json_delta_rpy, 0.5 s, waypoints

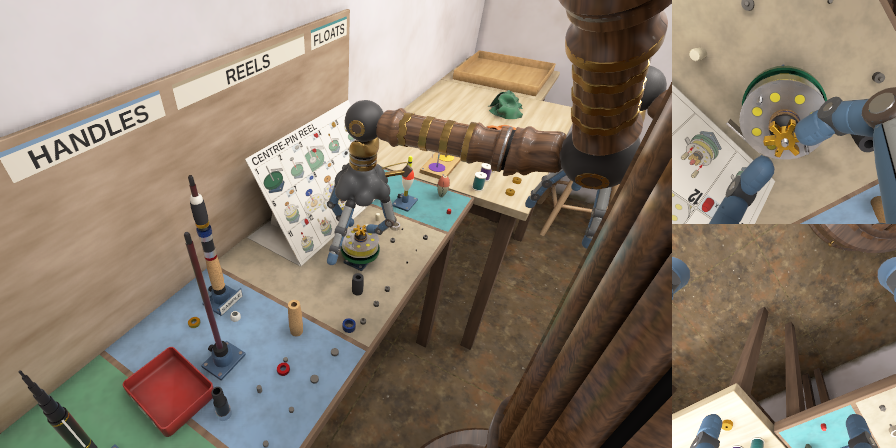R 506 7 185, 0 0 -100, 0 100 0, 195, tips 0 -110 179, 109 0 179, 0 109 179, -109 0 179. L 380 492 106, 0 0 -100, -17 -98 0, 33, tips 0 26 162, 146 0 158, 0 -27 163, -145 0 158. Base. Camera -391 301 764, 74 24 -63, 31 -95 0

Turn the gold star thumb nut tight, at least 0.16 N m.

{"right": {"position": {"x": -0.4, "y": -0.3, "z": 0.3}, "rotation": {"roll": 0.0, "pitch": -0.1, "yaw": 0.0}}, "left": {"position": {"x": -0.4, "y": -0.4, "z": -0.4}, "rotation": {"roll": 0.2, "pitch": 0.2, "yaw": 61.9}, "thumb": {"thumb_x": 0.0, "thumb_y": -0.3, "thumb_z": 0.0}, "index": {"index_x": -0.4, "index_y": 0.0, "index_z": 0.3}, "middle": {"middle_x": 0.2, "middle_y": 1.0, "middle_z": -0.8}, "ring": {"ring_x": 0.0, "ring_y": 0.0, "ring_z": 0.1}}, "base": {"forward": 0.1, "left": -0.7, "turn_left": 0.0}}
